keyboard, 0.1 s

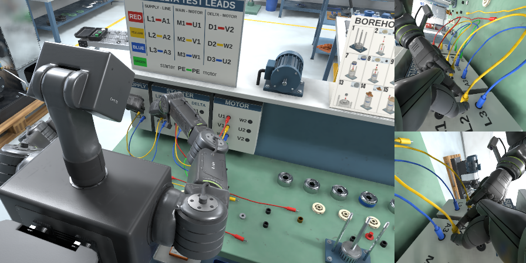R -132 723 1038, 20 80 57, -94 0 33, 3, tips 13 28 105, 14 49 106, 6 37 55, -8 35 49, -18 34 45. L -228 723 1071, 18 80 57, -95 0 30, 2, tips 12 -28 104, 13 -50 105, 6 -37 56, -8 -35 50, -18 -34 45. Base. Camera 889, 1 61 79, 100 -2 0

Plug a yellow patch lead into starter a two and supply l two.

R> w1 i1 x3 thumb 0 2 -1 index 0 -2 0 L> w1 x2 thumb 0 -2 0 index 0 2 0
